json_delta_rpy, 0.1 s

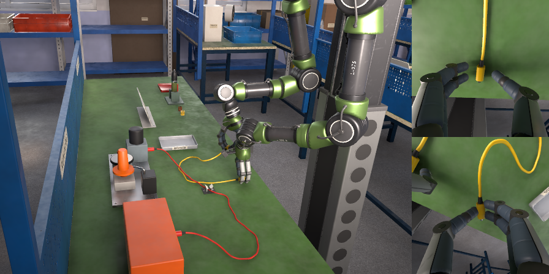R 266 -222 887, 9 -16 -98, 70 -69 18, 8, tips 0 -11 144, 12 14 146, -12 13 147. L 251 -81 822, -5 0 -100, -5 -100 0, 41, tips 0 30 146, 12 -29 146, -12 -29 147. Base. Camera 750 1143 1571, -25 -88 -41, -97 26 4

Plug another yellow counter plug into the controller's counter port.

{"right": {"grip": 0.00}, "left": {"position": {"x": -0.3, "y": -0.2, "z": -0.8}, "grip": 0.26, "thumb": {"thumb_x": 0.0, "thumb_y": -1.4, "thumb_z": 0.0}, "index": {"index_x": 0.0, "index_y": 1.4, "index_z": 0.0}, "middle": {"middle_x": 0.0, "middle_y": 1.5, "middle_z": 0.0}}}
